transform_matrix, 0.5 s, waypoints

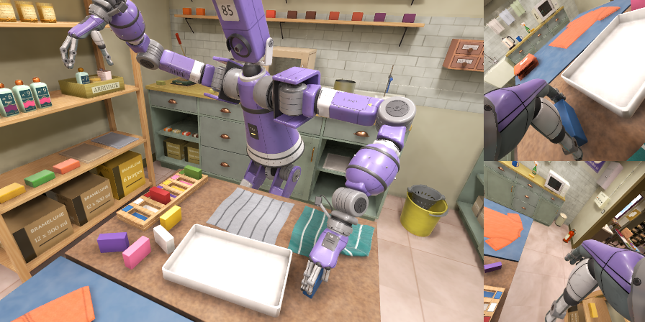R 552 -247 1318, 0 0 -100, 100 0 0, 96, tips 15 -12 123, 21 106 124, 4 106 125, -13 107 122. L 314 516 847, 0 0 -100, -99 -14 0, 95, tips 15 8 124, 24 -102 126, 7 -102 125, -10 -40 66. Base. Camera 818 714 1449, -63 -63 -46, -72 69 4
right matrix: 0.000 1.000 0.000 0.552 1.000 0.000 -0.001 -0.247 -0.001 0.000 -1.000 1.318; gripper: 0.096; thumb: 0.015 -0.012 0.123; index: 0.021 0.106 0.124; middle: 0.004 0.106 0.125; ring: -0.013 0.107 0.122
left matrix: 0.143 -0.990 -0.001 0.314 -0.990 -0.143 0.005 0.516 -0.005 0.000 -1.000 0.847; gripper: 0.095; thumb: 0.015 0.008 0.124; index: 0.024 -0.102 0.126; middle: 0.007 -0.102 0.125; ring: -0.010 -0.040 0.066
base: 0.000 0.000 0.000

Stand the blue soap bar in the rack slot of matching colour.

right matrix: 0.001 1.000 0.001 0.552 1.000 -0.001 0.000 -0.247 0.000 0.001 -1.000 1.319
left matrix: 0.143 -0.990 -0.001 0.314 -0.990 -0.143 0.006 0.516 -0.006 0.000 -1.000 0.847; gripper: 0.079; thumb: 0.015 -0.003 0.124; index: 0.024 -0.093 0.126; middle: 0.007 -0.091 0.125; ring: -0.010 -0.041 0.066
